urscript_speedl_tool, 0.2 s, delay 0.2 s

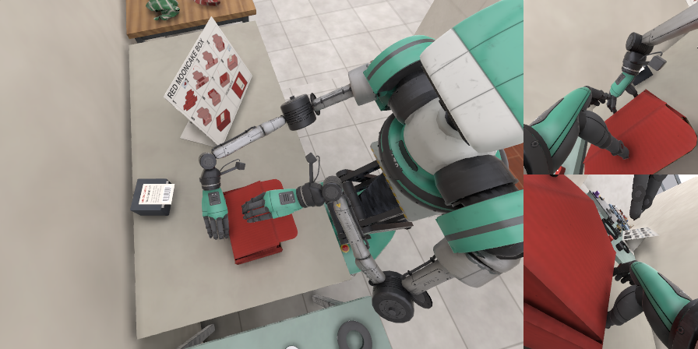R -164 802 183, -10 94 -33, 30 -29 -91, 86, tips 15 -3 124, 21 99 125, 4 97 125, -12 98 122, -28 97 106. L -19 703 203, -43 90 -7, 89 44 13, 96, tips 15 12 123, 21 -106 124, 4 -106 125, -13 -107 121, -28 -104 102. Base. Camera 1639, -3 91 41, 100 3 0

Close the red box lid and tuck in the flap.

speedl(in_tool([0.000, 0.000, 0.000, 0.00, 0.00, 0.00]), a=5) # right
rq_move(28) # right
set_thumb([0.000, 0.000, 0.000]) # right
set_index([-0.003, -0.005, -0.002]) # right
set_middle([0.000, 0.000, 0.000]) # right
set_ring([0.000, 0.000, 0.000]) # right
set_little([0.000, 0.000, 0.000]) # right
speedl(in_tool([-0.002, -0.041, -0.073, -0.37, 0.02, 0.00]), a=5) # left
rq_move(0) # left
set_thumb([0.000, 0.000, 0.000]) # left
set_index([0.000, 0.000, 0.000]) # left
set_middle([0.000, 0.000, 0.000]) # left
set_ring([0.000, 0.000, 0.000]) # left
set_little([0.000, 0.000, 0.000]) # left
set_base([0.000, 0.000, 0.00])
